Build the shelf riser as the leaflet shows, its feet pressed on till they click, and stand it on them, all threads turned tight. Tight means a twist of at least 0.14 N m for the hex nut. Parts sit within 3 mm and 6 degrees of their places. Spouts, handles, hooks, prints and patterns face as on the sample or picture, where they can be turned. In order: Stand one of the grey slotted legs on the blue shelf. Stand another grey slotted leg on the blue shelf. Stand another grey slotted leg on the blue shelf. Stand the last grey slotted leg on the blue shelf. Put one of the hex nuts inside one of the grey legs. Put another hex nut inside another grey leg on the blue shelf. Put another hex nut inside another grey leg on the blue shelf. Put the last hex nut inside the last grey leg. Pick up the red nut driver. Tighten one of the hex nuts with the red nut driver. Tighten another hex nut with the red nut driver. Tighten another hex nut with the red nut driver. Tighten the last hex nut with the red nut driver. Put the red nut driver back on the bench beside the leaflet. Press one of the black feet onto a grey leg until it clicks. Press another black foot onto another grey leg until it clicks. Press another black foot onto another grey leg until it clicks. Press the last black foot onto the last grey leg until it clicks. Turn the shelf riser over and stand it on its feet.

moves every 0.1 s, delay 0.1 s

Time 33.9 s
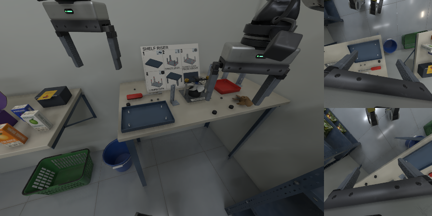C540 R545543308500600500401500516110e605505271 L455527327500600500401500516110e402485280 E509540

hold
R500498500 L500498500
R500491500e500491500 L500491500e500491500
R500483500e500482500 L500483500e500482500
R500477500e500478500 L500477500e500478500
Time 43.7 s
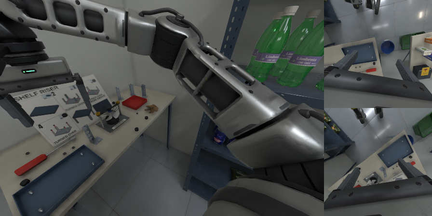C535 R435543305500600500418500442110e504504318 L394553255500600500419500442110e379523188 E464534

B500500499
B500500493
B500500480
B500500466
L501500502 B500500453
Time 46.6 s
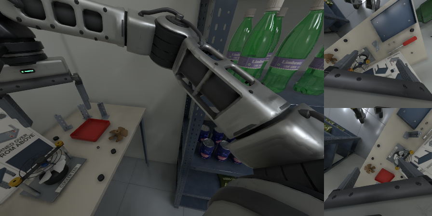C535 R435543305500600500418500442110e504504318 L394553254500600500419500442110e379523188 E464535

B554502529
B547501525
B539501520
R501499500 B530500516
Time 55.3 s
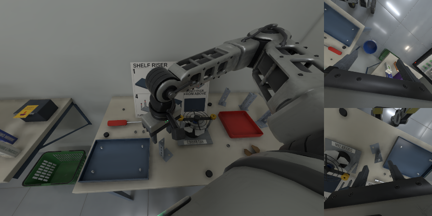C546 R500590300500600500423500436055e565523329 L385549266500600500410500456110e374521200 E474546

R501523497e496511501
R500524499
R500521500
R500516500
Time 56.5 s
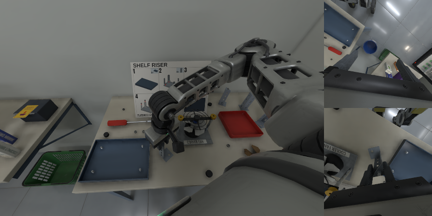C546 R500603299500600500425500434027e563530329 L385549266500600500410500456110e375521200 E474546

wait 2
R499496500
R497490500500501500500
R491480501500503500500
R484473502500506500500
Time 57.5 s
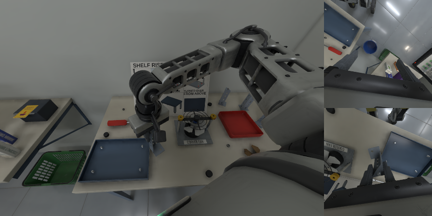C546 R486587301500600500416500446027e549522330 L385549266500600500410500456110e375521200 E474546

R452486507500512500500e457491496
R452491507500512501500e459496494
R451495507500512501500e460499492
R451499507500511501500
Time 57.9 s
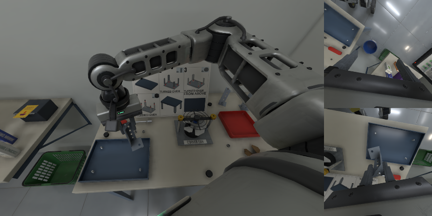C546 R462581304500600499406500465027e530520328 L385549266500600500410500456110e374521200 E474546

R451504507500511500500
R451508507501512500500
R453513507501512501500
R457517507501511501500
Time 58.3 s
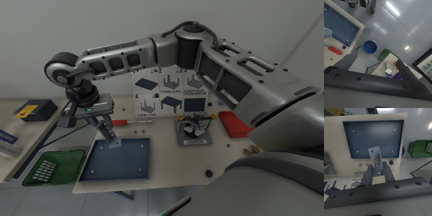C546 R440585307500600500401500483027e511523320 L385549266500600500410500456110e375521200 E474546

R465520506500510501500
R473520505500508501500
R482515504501505500500
R490509503501503500500
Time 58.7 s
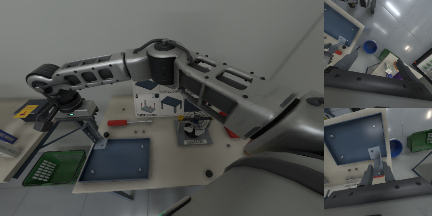C546 R428592309500600500400500495027e499529312 L385549266500600500410500456110e375521200 E474546

R497504501
hold
hold
R500500500
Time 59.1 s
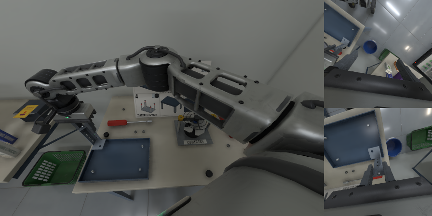C546 R427594309500600500400500496027e498530312 L385549266500600500410500456110e375521200 E474546

hold
R499502501
R498504501
R497507501501500500500
R496509502
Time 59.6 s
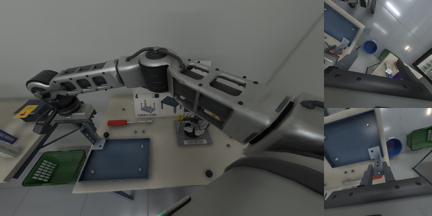C546 R426596310500600501400500496027e497531311 L385549266500600500410500456110e375521200 E474546

R496507503501501501500
R496504503
R497502503500500500500
R497502503
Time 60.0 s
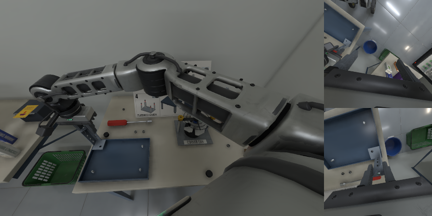C546 R424598311500600501400500497027e496532309 L385549266500600500410500456110e374521200 E474546

R498502503
R498504502
R498506502
R499507501
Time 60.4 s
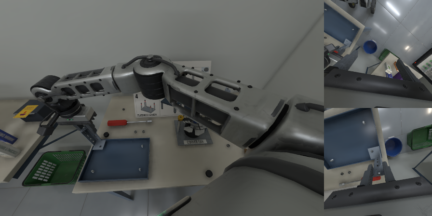C546 R424600311501600500400501497027e495534308 L385549266500600500410500456110e374521200 E474546

R499506501
R499505501
hold
hold
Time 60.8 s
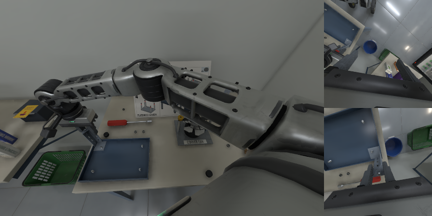C546 R424602311500600501400500497027e495535308 L385549266500600500410500456110e374521200 E474546

R499502501501500501527
hold
hold
hold
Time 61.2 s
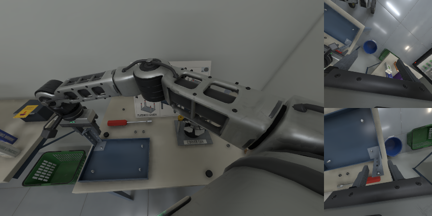C546 R424602312500600501400500497054e495535308 L385549266500600500410500456110e375521200 E474546

hold
hold
R500499500
R500495500
R500490499
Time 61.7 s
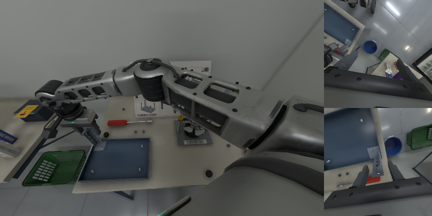C546 R424601312500600502400500497054e495534308 L385549266500600500410500456110e375521200 E474546

R500483499
R501475501
R505470503
R511467504499501500500
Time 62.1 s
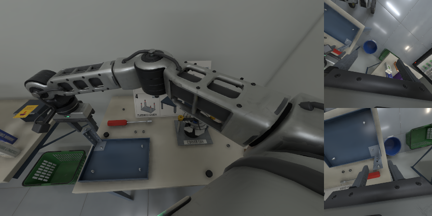C546 R425591312499600502400499497054e497529310 L385549266500600500410500456110e375521200 E474546

R520467507499503500500
R529468512500504500500
R536473514500504500500
R541478516500504499500
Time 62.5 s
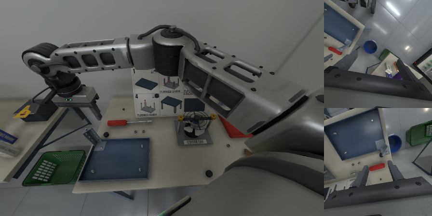C546 R437577316499600501400499502054e509520319 L385549266500600500410500456110e375521200 E474546

R544482517499504499500
R545485518499504500500
R545488518500504500500
R546489518500503499500e545491510
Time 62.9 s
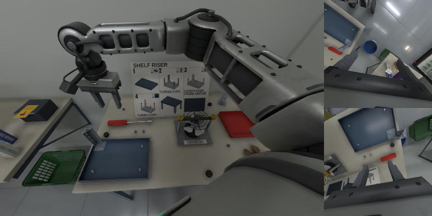C546 R459570325499600501400499509054e529516327 L385549266500600500410500456110e374521200 E474546

R546491518499504499500
R546493518499504499500
R547494518500504499500
R547495518500504500500
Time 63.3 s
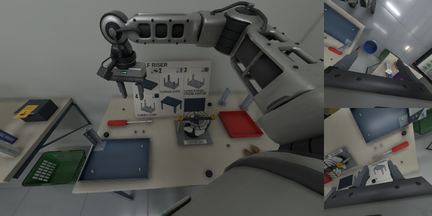C546 R480567333499600501401499515054e550515329 L385549266500600500410500456110e375521200 E474546

R547495519500504500500
R547496519500504499500
R546497518500504499500
R546498518500504500500e540501488
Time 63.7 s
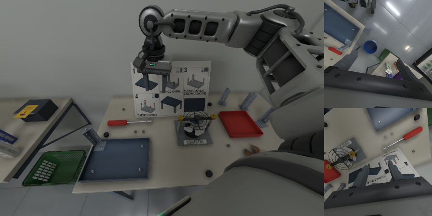C546 R501565341499600501402499521054e569516326 L385549266500600500410500456110e375521200 E474546

R547499519500504500500
R547500518499504499500
R547501518499504499500
R547501519500504500500
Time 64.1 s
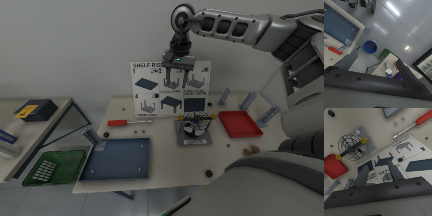C546 R519565348500600500404500526054e585519320 L385549266500600500410500456110e375521200 E474546

R547502519501504500500
R547503518500504499500
R547503518500504499500
R546504518500504500500
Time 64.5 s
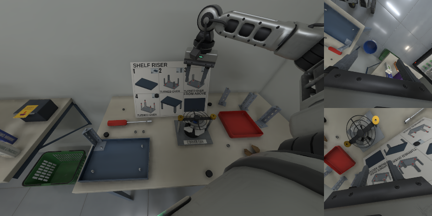C546 R543566358499600500406499533054e597522312 L385549266500600500410500456110e375521200 E474546

R546506518500504500500
R547507519500504499500
R547508519500504499500
R546509518500504500500
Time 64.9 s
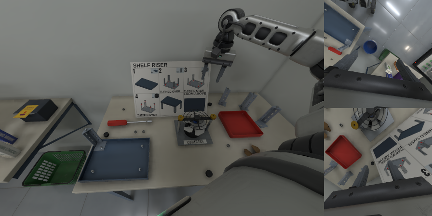C546 R564570366500600500408500539054e603525307 L385549266500600500410500456110e375521200 E474546

R545511517500504500500
R545513518500504499500e503499495
R544516518500504499500
R542519517501504500500
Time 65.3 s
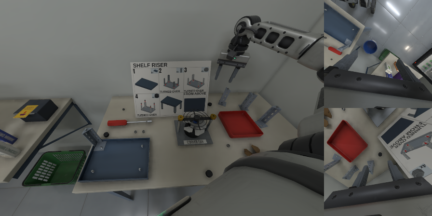C546 R584576374500600499410500544054e605526305 L385549266500600500410500456110e375521200 E474546

R538524514501504500500
R532525512500503500500
R522521509500502499500
R512515506501502499500
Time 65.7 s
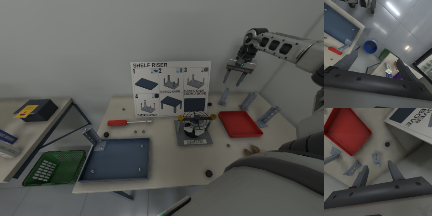C546 R596586378500600500412500548054e603528306 L385549266500600500410500456110e374521200 E474546

R505508503
hold
hold
hold
R500503500
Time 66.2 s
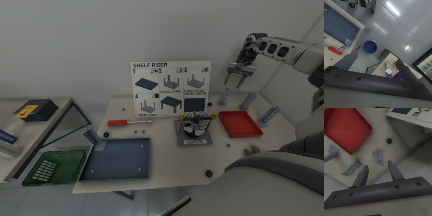C546 R597587379500600500413500549054e603528307 L385549266500600500410500456110e375521200 E474546

R499508500500501500500
R498515500499502500500
R498520500499502500500
R499523500500502500500
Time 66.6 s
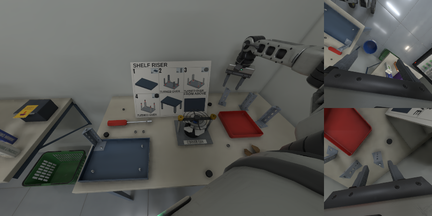C546 R596593379500600499414500551054e602529308 L385549266500600500410500456110e375521200 E474546

R499523500
R500519500
R500514500
R500508500
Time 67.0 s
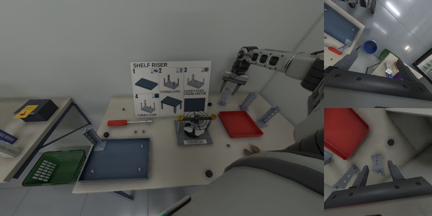C546 R596602379500600500414500551054e601532308 L385549266500600500410500456110e375521200 E474546

R500503500
R500501500
R500500500500500500460
R500500500500500500460
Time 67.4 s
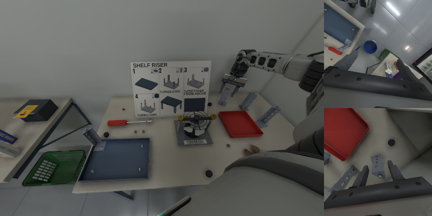C546 R596603379500600500414500551053e601532309 L385549266500600500410500456110e375521200 E474546

R500500500500500500460
hold
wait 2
R500495500
R500488499
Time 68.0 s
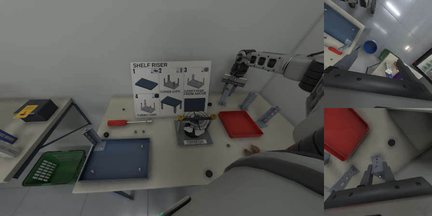C546 R596602379500600499414500551028e601532308 L385549266500600500410500456110e374521200 E474546

R498476499
R496465498
R493457495500499500500
R490454491500497500500
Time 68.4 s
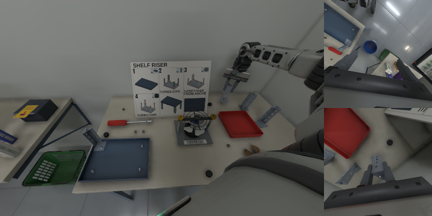C546 R595588377500600500414500551028e604529306 L385549266500600500410500456110e374521200 E474546

R486455487500492500500
R482457483500488500500
R478461481500485500500
R475465478500483500500
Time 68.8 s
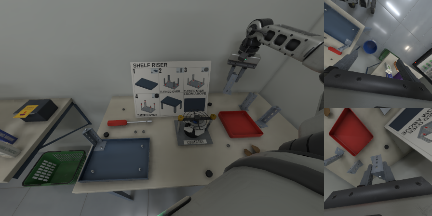C546 R588571372500600500408500539028e607526302 L385549266500600500410500456110e374521200 E474546

R472469476499481500500
R470472474499481501500
R467475473500481501500
R466478472500481500500
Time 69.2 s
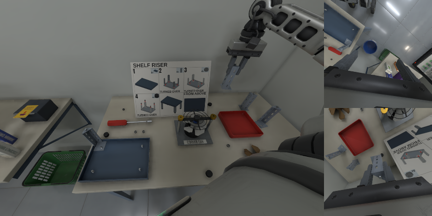C546 R576557361500600500401500512028e608525300 L385549266500600500410500456110e374521200 E474546

R465482470499481500500
R464484470499481501500e497493502
R464487469499482501500e497492503
R463489468499482500500e494491506
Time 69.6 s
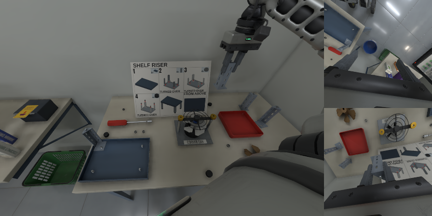C546 R559549346500600500402500480028e607523301 L385549266500600500410500456110e374521200 E474546

R462491468499481500500e492492509
R462493468499481501500
R462496468499481501500
R462499468500481501500
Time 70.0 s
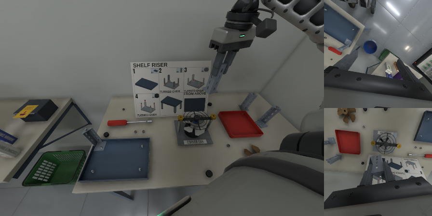C546 R545546334500600500410500456028e603519305 L385549266500600500410500456110e375521200 E474546

R462500468500481501500
R462502467499481500500e480486516
R462504467499481500500e477485517
R462506468499482501500e473487518
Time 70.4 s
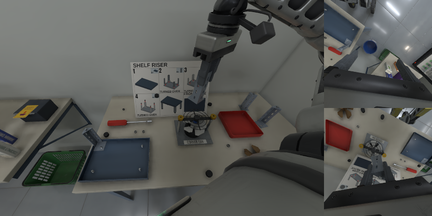C546 R528546319501600501426501432028e595513312 L385549266500600500410500456110e374521200 E474546

R462509468499482501500e468488519
R463511468499481500500e465488519
R464513469499481500500e461489518
R464516469499481501500e458492517
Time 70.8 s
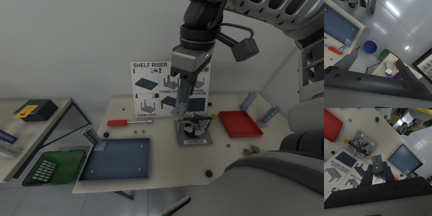C546 R513550305501600501448501414028e579508320 L385549266500600500410500456110e374521200 E474546

R465520470499481501500e456496516
R466522471499482500500e453498514
R468525473499482500500e452502511
R470529474499482501500e454508509
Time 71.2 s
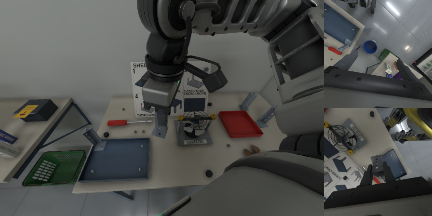C546 R498559293501600500475501403028e559507326 L385549266500600500410500456110e374521200 E474546

R473533476499483501500e456513507
R475537479500484500500e457515505
R479541482500489500500e462519503
R484542486499494501500e471522501
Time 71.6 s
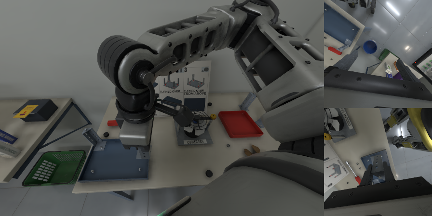C546 R485577282500600500501500400028e540514329 L385549266500600500410500456110e375521200 E474546

R489539490499497501500
R494534494
R497523497500500500500
R498513499
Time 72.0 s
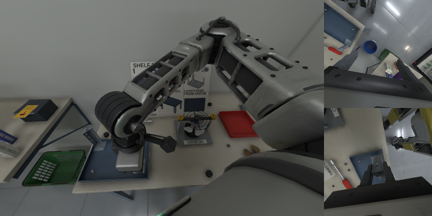C546 R482592279500600500503500400028e532522329 L385549266500600500410500456110e375521200 E474546

R499506500
hold
hold
hold
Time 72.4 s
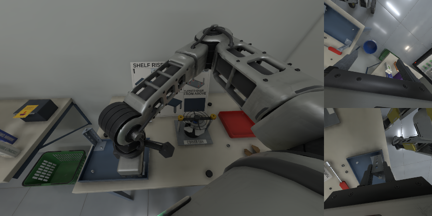C546 R482594279500600500503500400028e532523329 L385549266500600500410500456110e375521200 E474546

R502501499
R503504499
R503506498
R504507498500501500500
R504507498
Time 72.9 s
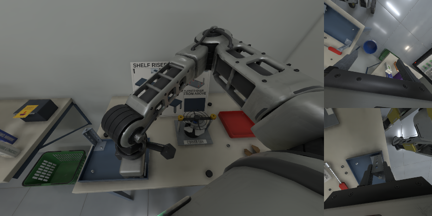C546 R483596278500600500503500400028e532525329 L385549266500600500410500456110e375521200 E474546

R504505497
R503502497
R503501497
R503502498
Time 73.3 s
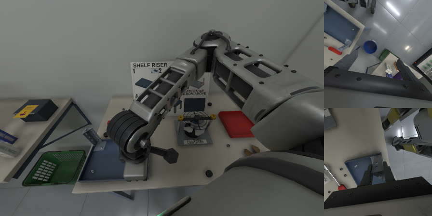C546 R484598277499600501502501400028e532526329 L385549266500600500410500456110e375521200 E474546

R503504498
R502507498
R501508499
R501507499
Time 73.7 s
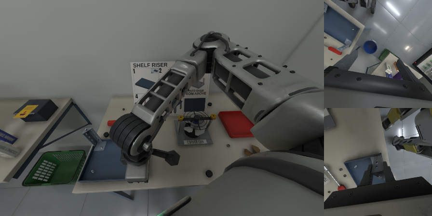C546 R485600277499600501503501400028e532527329 L385549266500600500410500456110e375521200 E474546

R501505499
hold
hold
hold
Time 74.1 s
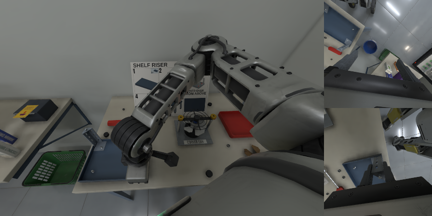C546 R484602277499600501502501400028e532528329 L385549266500600500410500456110e375521200 E474546

R501501499499500500527
hold
hold
hold
hold
